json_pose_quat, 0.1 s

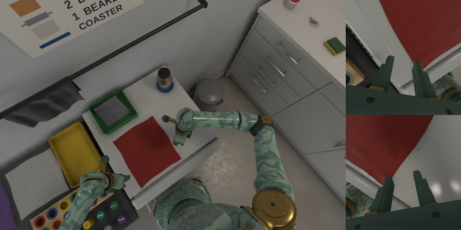R 422 -179 924, -6 27 -96, 66 -71 -25, 34. L 420 115 925, -7 -28 -96, -66 -70 25, 32. Base. Camera 307 -72 1795, 25 -18 -95, -58 -82 0
{"right": {"position": [0.422, -0.179, 0.924], "rotation": [0.140, -0.925, -0.354, -0.020], "gripper": 0.034}, "left": {"position": [0.420, 0.115, 0.925], "rotation": [0.144, 0.923, -0.357, 0.020], "gripper": 0.032}, "base": [0.000, 0.000, 0.000]}

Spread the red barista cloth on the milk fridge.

{"right": {"position": [0.432, -0.178, 0.924], "rotation": [0.116, -0.900, -0.420, -0.016]}, "left": {"position": [0.430, 0.112, 0.925], "rotation": [0.123, 0.898, -0.422, 0.014]}}
